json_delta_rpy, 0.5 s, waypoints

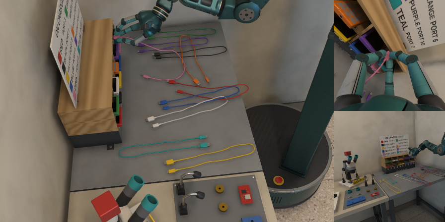R 597 314 199, 77 55 -33, 64 -61 47, 11, tips 0 -17 153, 8 4 152, -14 8 154. Base. Camera -121 1105 1058, 35 -51 -78, -86 -50 -6

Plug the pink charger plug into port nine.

{"arm": {"position": {"x": -3.8, "y": -2.3, "z": 3.1}, "grip": 0.00, "thumb": {"thumb_x": 0.0, "thumb_y": 7.1, "thumb_z": -3.8}, "index": {"index_x": 0.9, "index_y": 0.9, "index_z": 0.2}, "middle": {"middle_x": 7.3, "middle_y": -4.0, "middle_z": -3.3}}}
